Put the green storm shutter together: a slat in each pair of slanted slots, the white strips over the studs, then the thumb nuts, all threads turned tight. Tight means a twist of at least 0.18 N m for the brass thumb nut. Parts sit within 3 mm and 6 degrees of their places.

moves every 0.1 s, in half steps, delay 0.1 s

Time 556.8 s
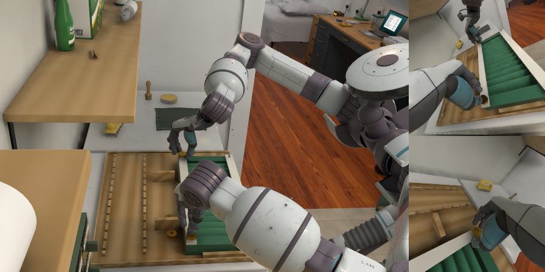C529 R494686558496600503429495571035t519529653i534584654m508586655e552616645 L504681459499600504540504408007t521456653i533429654m509428654e607654380

R508474503500480498500e517488522 L486498512500464500500t500501500i500501500m500501500
R509484505498472498500 L486498514500464502500t500500501m500499500
R512486503498466498500t501500500 L486500512500464502500t500501501
R515488506498466498500 L487498510500464500500m500499500
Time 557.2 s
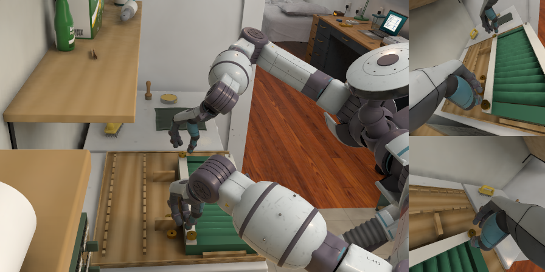C529 R496680558497600503421496561034t521531653i533585655m509585654e556613650 L501680461499600503563503422006t521456653i534430655m509430654e609652379

R515488506498466496500 L486498512500464500500t500499500
R513488506498466496500 L486500512500464500500
R511488505498470498500e528502538 L486500512498464500500
R512492503498476498500e522506533 L484498512498464500500
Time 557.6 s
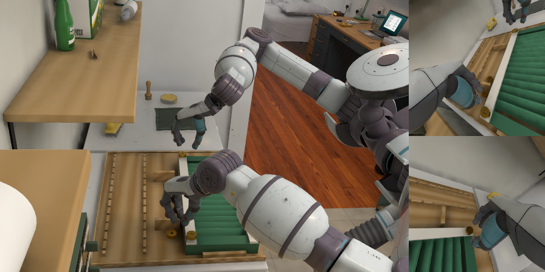C529 R499677560499600502408498538034t521531654i533585655m509586654e561615659 L498680464499600503582503443006t522455654i534429655m509429654e608650380

R508492501498484498500e511518524 L486498512500464500500
R504496502498492500500 L487502510500464500500
L489504511498464500500e483490510
L489502509498464500500e483486510
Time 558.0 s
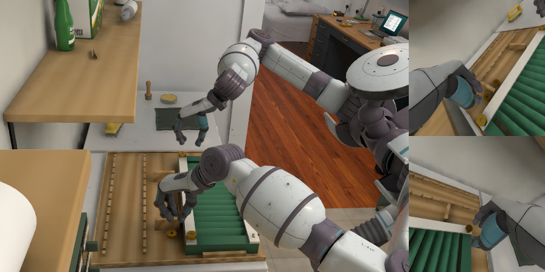C529 R501675560500600500403499525034t521531654i533585655m509586654e564617664 L495680466499600502594502467006t522455654i534429655m509429654e605648381

L491506509498464500500e480490512
L493508507498464500500e478494515
L493508507498464500500e476494517
L493510505500464500500e476492517
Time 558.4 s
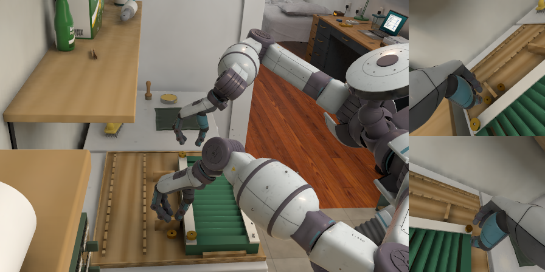C529 R501675560499600500403499525034t521531654i533585655m509586654e564617664 L493681468499600501600501494006t522455654i534429655m509429654e601646384

L496516503500464500500
L496514503498464500500
L498516504498464500500
L500516502498466500500
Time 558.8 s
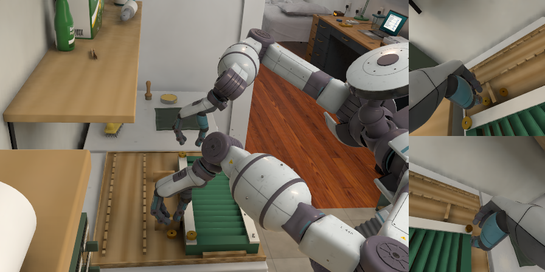C529 R501675560499600500403499525034t521531654i533585655m509586654e564617664 L492684469499600501598501522006t522455654i534429655m509429654e595645388

L500518502498466498500
L500518500498466498500e473496521
L500518502498468498500
L500512500498474500500
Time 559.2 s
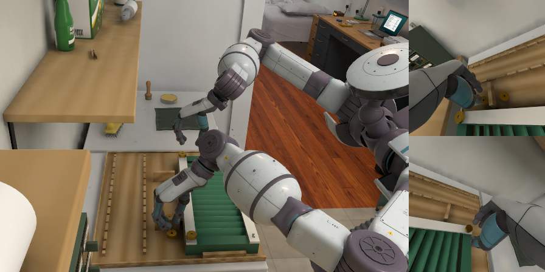C529 R501675560499600500403499526034t521531654i533585655m509586654e564617664 L491688469499600501589500546006t522455654i534429655m509429654e590646392

L500508502498482500500
L500506500
L500502500500498500500
hold
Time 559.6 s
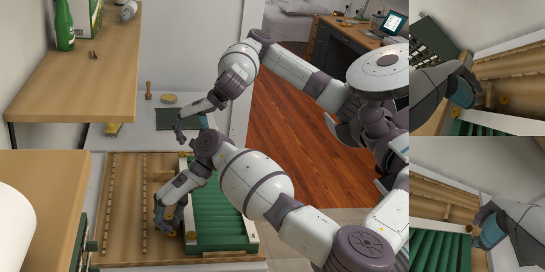C529 R501675560499600500403499525034t521531654i533585655m509586654e564617664 L491690469500600500581501559006t522455654i534429655m509429654e586646395

hold
hold
L504510502500498498500
L506520503
L506522501
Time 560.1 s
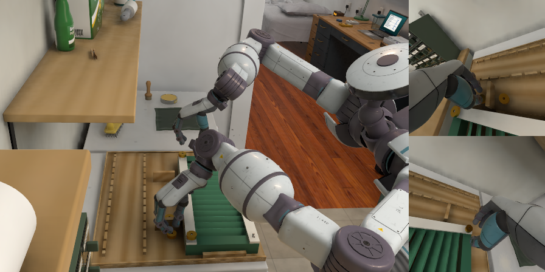C529 R501675560499600500403499525034t521531654i533585655m509586654e564617664 L492691469500600500580500559006t522455654i534429655m509429654e586647395

L502516498
L500510500
L500506500
L500504500
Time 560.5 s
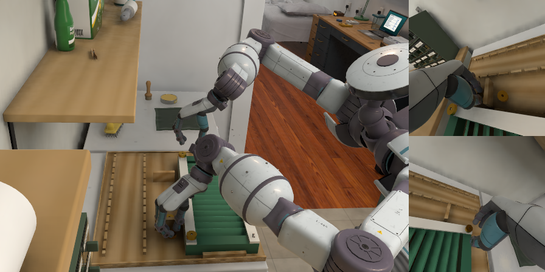C529 R501675560499600500403499525034t521531654i533585655m509586654e564617664 L492694469500600500580500559006t522455654i534429655m509429654e586648395

hold
L500502500
L500504500
hold
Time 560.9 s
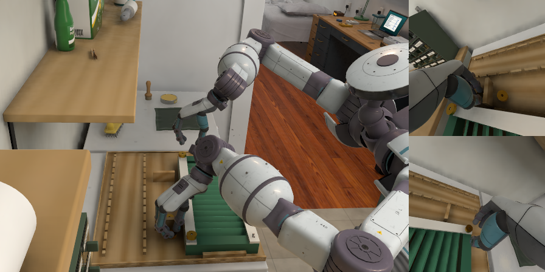C529 R501675560499600500403499525034t521531654i533585655m509586654e564617664 L492695469500600500580500560006t522455654i534429655m509429654e586649395

hold
hold
L498504498
L495504495500498500500m500500501
L491504493
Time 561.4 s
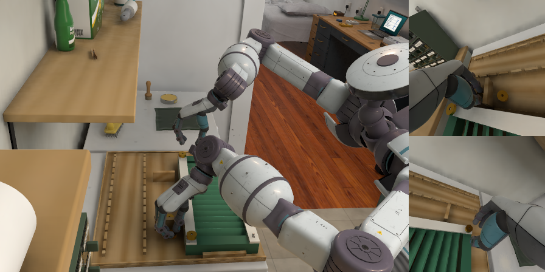C529 R501675560499600500403499525034t521531654i533585655m509586654e564617664 L492695469500600500580500560005t522455654i534429655m509430654e586649395

L487504490
L488504486500502500500m500497501
L488502484500504500500t500499499
L490502483500508500500t500498499m500499500
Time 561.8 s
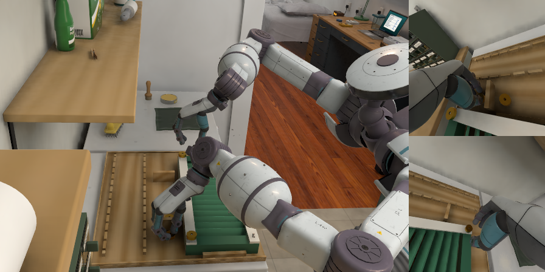C529 R501675560499600500403499525034t521531654i533585655m509586654e564617664 L490695467500600500580500559008t521457654i534429655m509429655e586649395

L490504481500512500500t500497499
L494502479500518502500m500501500
L499502478500522502500
L500502480500524500500
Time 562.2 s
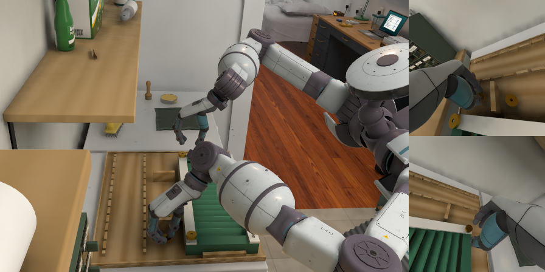C529 R501675560499600500403499525034t521531654i533585655m509586654e564617664 L488695463500600500586500550006t522456653i534429655m509428655e590650392

L500504480500526500500t499498499
L500504484502526500500
L502504486502524500500
L501504490500518500500
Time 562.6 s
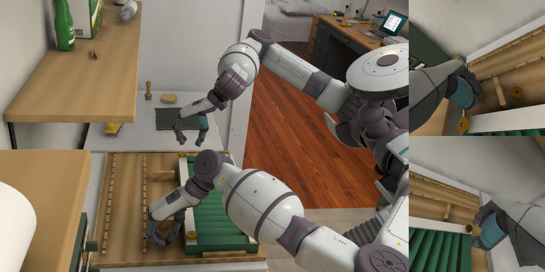C529 R501675560499600500403499525034t521531654i533585655m509586654e564617664 L488695460500600500594500533005t522455653i534429655m509429655e596651387

L501504494500512500500t499499500
hold
hold
L500500500t499501500i500498500m500498500
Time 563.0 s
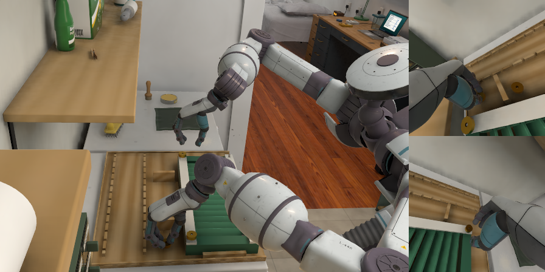C529 R501675560499600500403499526034t521531654i533585655m509586654e564617664 L489695459500600500597500526005t522455653i534429655m509429655e598652386

L500498500t498505500i500494499m500495499
L500492500500502500500t499511501i500489500m500491500
L502484502500508500500t500512500i500489500m500489500
L502486502500516500500t501512500i500490500m500489500
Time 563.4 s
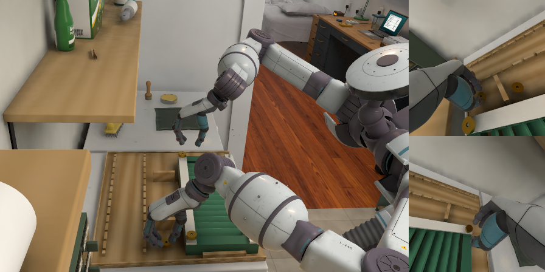C529 R501676560500600500403499525034t521531654i533585655m509586654e564617664 L489694459500600500597500525019t520461653i534421654m509422654e598651386

L502494500500524500500t501509500i500493500m500492500
L500500498500530500500m500495500
L500500498500534500500
L500498502502534500500
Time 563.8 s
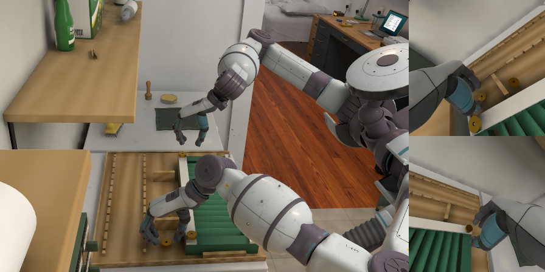C529 R501675560499600500403499525034t521531654i533585655m509586654e564617664 L489693459500600499600500505038t521472653i534413654m509413654e601651384

L502498502502534500500e515496490
L502500500502534500500
L500500500502534500500
L500500500500534500500
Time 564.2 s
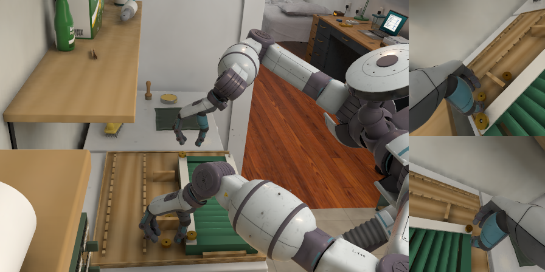C529 R501675560499600500403499525034t521531654i533585655m509586654e564618664 L489693459500600500598500479039t521472653i534412654m509412654e604652382

L502500500500534500500
L502500500502534500500
L502500502502534500500
L500500500500530500500
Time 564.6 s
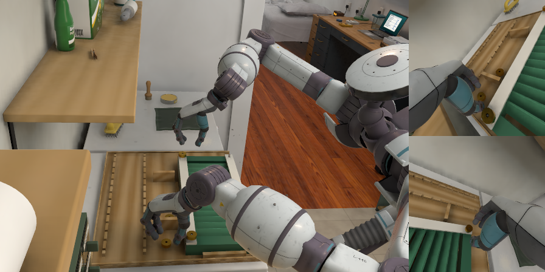C529 R501675560499600500403499525034t521531654i533585655m509586654e564618664 L490692460499600500589501455039t521472653i534412654m509412654e605653381

L500500502500528498500
L500502502500520498500e496498503
L500502500500512500500
L500500500500506500500
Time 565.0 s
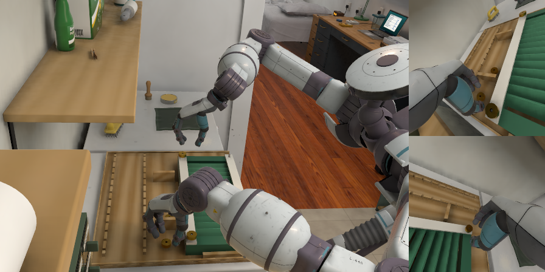C529 R501675560499600500403499526034t521531654i533585655m509586654e564617664 L489693460500600500579500439039t521472653i534412654m509412654e604654382

hold
L500500500
hold
hold
L500500500500502500500
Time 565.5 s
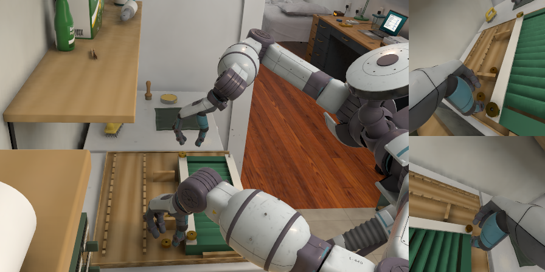C529 R501676560499600500403499525034t521531654i533585655m509586654e564617664 L490693460500600500578500438039t521472653i534412654m509412654e604654382

L500506500500508500500
L500512502500514500500
L500518502500510500500
L498518500
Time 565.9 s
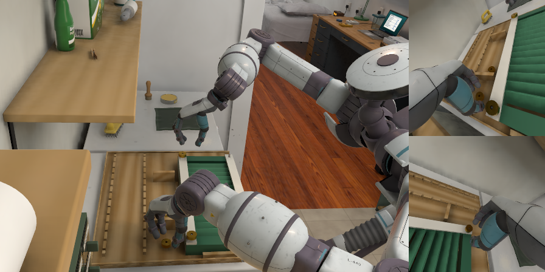C529 R501675560499600500403499526034t521531654i533585655m509586654e564617664 L490694460500600500574500433039t521472653i534412654m509412654e603655383

L500514500
L500508500
hold
L500502500
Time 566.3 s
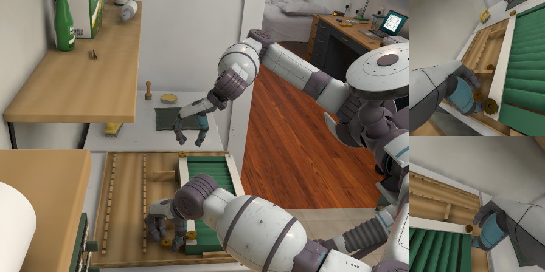C529 R501675560499600500403499525034t521531654i533585655m509586654e564617664 L489697460500600500574500432039t521472653i534412654m509412654e603656383

L500504500
hold
L500504500
hold
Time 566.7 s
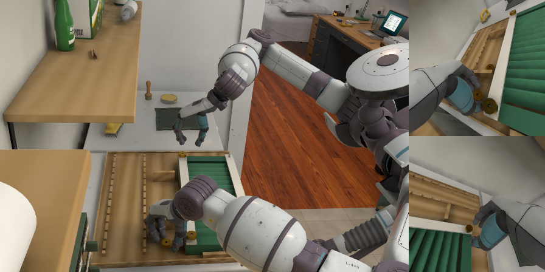C529 R501675560499600500403499525034t521531654i533585655m509586654e564617664 L489698460500600500574500433039t521472653i534412654m509412654e603657383

L500502500
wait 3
L500502500
hold
L500504500
hold
hold
Rt500503500i500498500m500498500 Lt500496500i500502500m500502500
Rt500507500i500495500m500495500 Lt500493500i500505500m500506500
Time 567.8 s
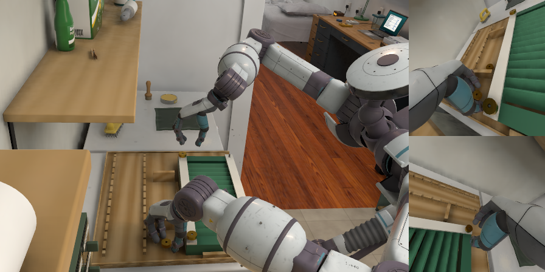C529 R501675560499600500403499525034t521531654i533585655m509586654e564617664 L489698460500600500574500433039t521472653i534412654m509412654e603657383

Rt500510500i500491500m500492500 L500502500i500509500m500509500
Rt500511500i500490500m500490500 Lt500493500i500510500m500505500
Rt500505500i500495500m500490500 Lt500494500i500505500m500505500
Rt500505500i500495500m500495500 Lt500494500i500504500m500504500
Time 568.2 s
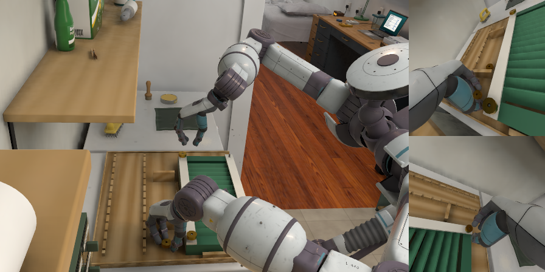C529 R501675560499600500403499525014t521541654i534576655m509576654e564617664 L490698460500600500574500433027t521468654i534421655m509420655e603657383

Rt500501499i500499500m499500500 Lt500496499i500501500m500501500
Rt500507498i500496499m499499499 Lt501488497i499506499m500504498
Rt500501500i500498500m500498500 Lt501485496i499507498m500505498
Rt500502500i500498500m500498500 Lt501487497i499506498
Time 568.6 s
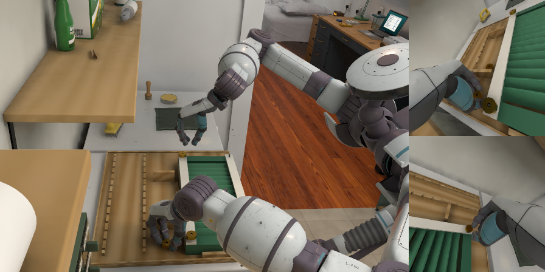C529 R501675560499600500403499525006t522546652i534572654m509573654e564617664 L490698460500600500574500432020t521464653i534424655m509422654e603657383

Rt501506498i499497499m500497499 L500502500500502500500i499506498m500506498
Rt500499500i500499500m500500501
hold
Ri501501501m500501501 Lt501489497m499505498
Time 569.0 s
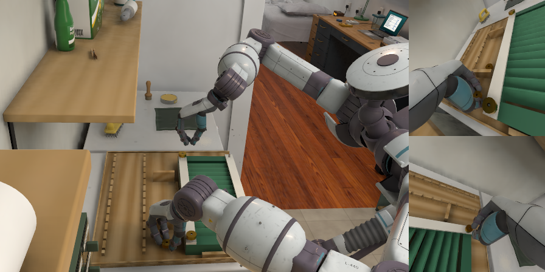C529 R501675560499600500403499526002t522548652i533570654m509571654e564617664 L490698460500600500573500432019t521463653i534424654m509423654e603657383

R499500494 L500498500t501490498i499505499
R495502475 L498476500
R490504452 L500450500t501491498m500504499
R487506426500502500500e456486432 L506426499
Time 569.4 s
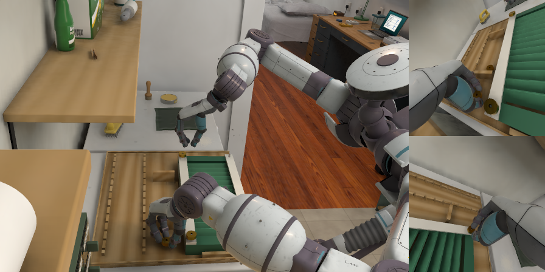C529 R501676557500600500403500525006t521545653i534571655m509571655e563617662 L489694460500600500573500432019t521463653i534424655m508423654e603656383

R483506407500504500500e448482413 L520422498t501492498
R482504399500504500500e447486405 L553444498t500493498i500504498m500503498
R482506397500504500500e450492401 L585476500i500504499m500503499
R482506397e456492400 L598494502t500494499
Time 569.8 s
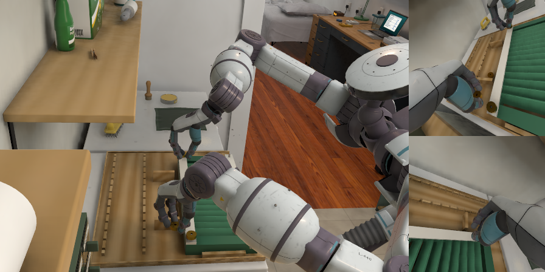C529 R497677537500600500404500528006t521545653i534571655m509571655e552614645 L497681460500600499573500432019t521464653i534424654m509423654e606652381

R482506397500504502500e460494396 L598498502t501492498i499504499
R482506399500504502500e466496399 L598502502m500504498
R482508399e470500398 L598502502502502498500
R480506399500502500500e474506398 L598500502
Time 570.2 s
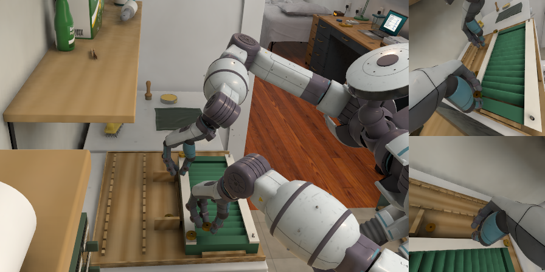C529 R493679514500600500405500531006t521545653i534571655m509571655e543613622 L519681460499600499573500432019t521463653i534424655m509423654e622651373

R482506399500504502500e480504397 L598500504m500503499
R484510403500504502500e486506404 L596500504t500491498
R484516415498504502500e489512412 L590500503i499505499m500504499
R489530440 L570504502
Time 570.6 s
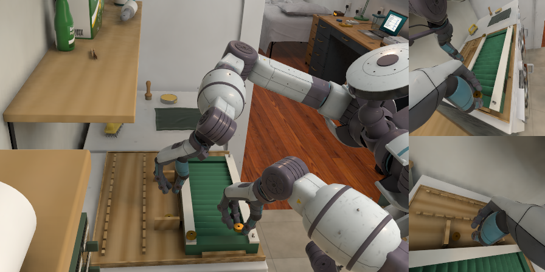C529 R489680493500600501406500533006t521545653i534571655m509571655e539614599 L540681461499600500573500431019t521463653i534424655m509423654e639650368

R494542467 L546508502500502498500t501491498
R495546487 L520504500
R496542498 L506502503
R498522502 Lt501493498i499504498
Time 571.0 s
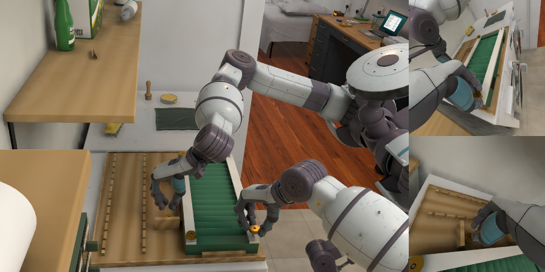C529 R488689486500600500406500534006t521545653i534571655m509571655e537619590 L549682461499600500572500431019t521463653i534425655m509423654e648650366

R500506500500500500500 L500500500m500503499
hold
R502500500 Lt501492498
Lt501489498i499505499m500505498
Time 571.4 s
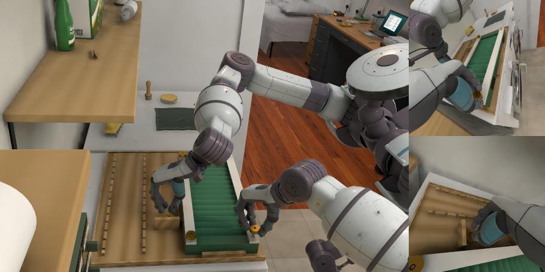C529 R488691486500600500406500534006t521545653i534571655m509571655e536621590 L549682461500600500572500431020t521464653i533425654m509423654e648650366

Lt501488497i499506498
hold
hold
R500498502
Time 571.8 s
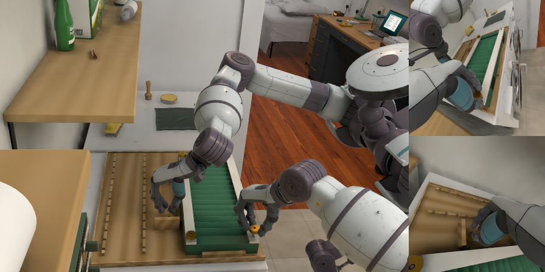C529 R488691486500600500406500534006t521545653i534571655m509571655e536621590 L549682461500600500572500431019t521463653i534425654m509423654e648650366

hold
hold
Lt500490498
R504508498
R508518497500498500500
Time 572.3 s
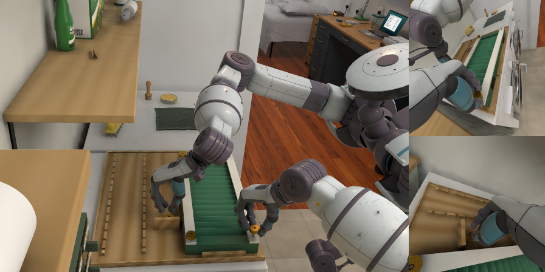C529 R488691486500600500406500534006t521545653i534571655m509571655e536621590 L549682461500600500572500431019t521463653i534425654m509423654e648650366

R508522499
R504518500500498500500 Li499505499
R502512500
Lt501491498
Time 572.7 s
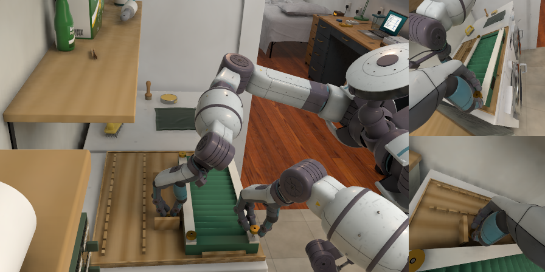C529 R489695486500600500405500533006t521545653i534571655m509571655e536623590 L549682461500600500572500431019t521463653i533425654m509423654e648650366

R500502500 Lm500504499
R500504500 Lt501492498i500504499
hold
R500504500 Lt500493498m499504498
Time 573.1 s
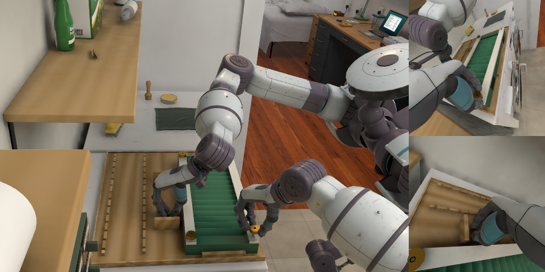C529 R489696486500600500405500532006t521545653i534571655m509571655e536623590 L549682461500600500572500431019t521463653i534424655m509423655e648650366

hold
Lt500494499m500503499
Lt500493499m500503499
Rm501500500 Lt501491498
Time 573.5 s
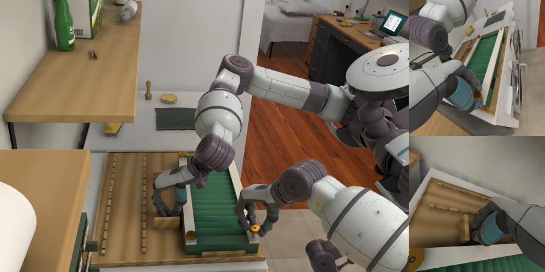C529 R489696486500600500405500532006t521545653i534571655m509571654e536624590 L549682461500600500572500431019t521464653i534425655m509423654e648650366

Lt501491498
R498502500 Lt501492498
R496504502 Lt500494499
R491504505m500501501
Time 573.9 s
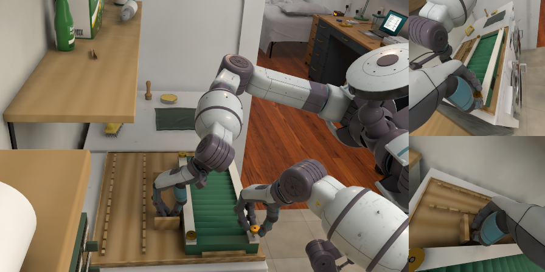C529 R489696486500600500405500532005t521545653i534571655m510571654e536624590 L549682461500600500572500431019t521464653i534425655m509423654e648650366

R489502509 Li499503499m500503499
R486502512500498500500
R484502514500496500500 Lm500502499
R486502514500494500500t500502500 Lt501494498
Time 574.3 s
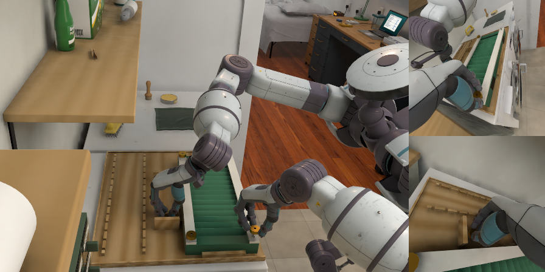C529 R487696487500600500405500532007t521544653i534571655m510571655e536624592 L549682461500600500572500431020t521464654i534425654m509423654e648650366

R488502517500490500500
R490502519500484500500 Lt501495499
R491504521500480500500 Lt500493499i499504499m500503499
R494504519500476500500t499502500 Lt501490498i499505498m500504498
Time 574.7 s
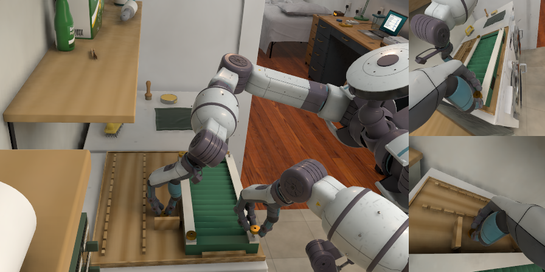C529 R484696491500600500403500524007t522544654i534571655m510572655e536625597 L549682461500600500572500431020t521464653i534425655m509423654e648650366

R493502521500474500500
R494502519500474500500t499504499 Lt501491498
R496502518498476500500t500504499i499500500
R498500514498480500500t500501500
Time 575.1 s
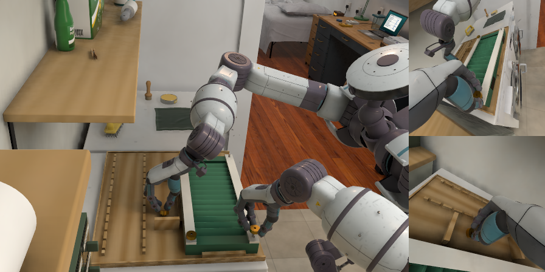C529 R483697495500600501400500506006t521545654i534571655m510572655e536626606 L549682461500600500572500431019t521464654i534425654m509423654e648650366

R499500508500486502500t500499500
R500500504500492500500
hold
hold
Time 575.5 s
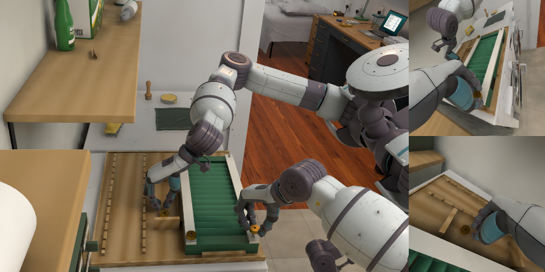C529 R483697497500600500400500494005t521545653i533571655m510572655e537627611 L549682461500600500572500431019t521464654i534425654m509423654e648650366

R500500500500498500500m499499500
R500494500500492500500t501497500i501503500m499503500
R500488500500486502500t501493500i501507500m500506500
R500480500500478502500t500490500i500510500m500510500
